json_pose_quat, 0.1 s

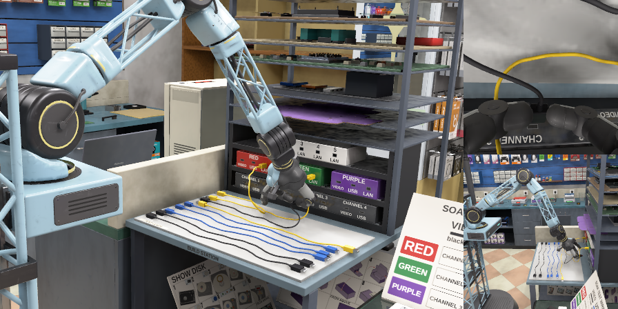R 878 -19 57, 57 15 -80, -14 99 9, 12, tips 0 -20 158, 30 94 177, 0 16 161, -30 95 176. Base. Camera -443 -998 579, 71 67 -23, 69 -72 3
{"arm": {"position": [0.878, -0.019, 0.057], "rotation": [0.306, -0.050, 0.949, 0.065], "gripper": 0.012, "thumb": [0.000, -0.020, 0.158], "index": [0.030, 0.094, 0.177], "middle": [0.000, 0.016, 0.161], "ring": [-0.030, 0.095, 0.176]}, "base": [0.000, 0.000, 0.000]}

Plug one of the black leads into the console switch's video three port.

{"arm": {"position": [0.893, -0.018, 0.052], "rotation": [0.308, -0.050, 0.948, 0.065], "gripper": 0.000, "thumb": [0.000, -0.013, 0.154], "index": [0.030, 0.094, 0.176], "middle": [0.000, 0.004, 0.155], "ring": [-0.030, 0.094, 0.176]}}
